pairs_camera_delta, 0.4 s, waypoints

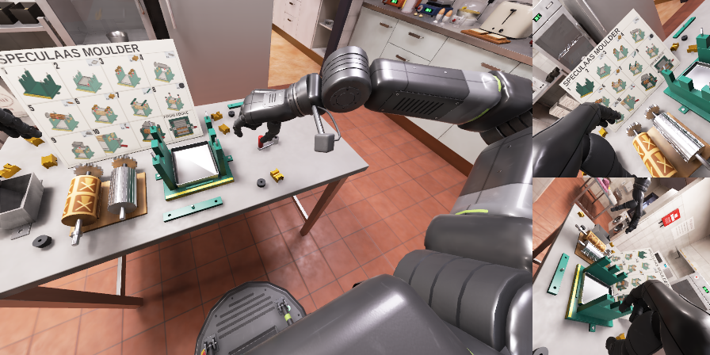R -34 -99 425, -28 28 92, -95 -18 -24, 26, tips 15 18 124, 15 75 125, 6 43 75, -10 40 66, -21 39 59. L -442 -41 308, -6 60 80, 23 79 -57, 96, tips 15 12 123, 21 -106 124, 4 -106 125, -13 -107 122, -28 -104 102. Base. Camera 1265, 6 -60 -80

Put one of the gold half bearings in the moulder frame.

R: position x=+51 y=+2 z=+18 rotation rx=+5.1 ry=-7.3 rz=-23.5 grip=-1 thumb thumb_x=+0 thumb_y=+0 thumb_z=+0 index index_x=+0 index_y=+0 index_z=+0 middle middle_x=+0 middle_y=+0 middle_z=+0 ring ring_x=+0 ring_y=+0 ring_z=+0 little little_x=+0 little_y=+0 little_z=-1 | L: position x=+0 y=+0 z=+0 | base forward=+0 left=+0 turn_left=+0.0
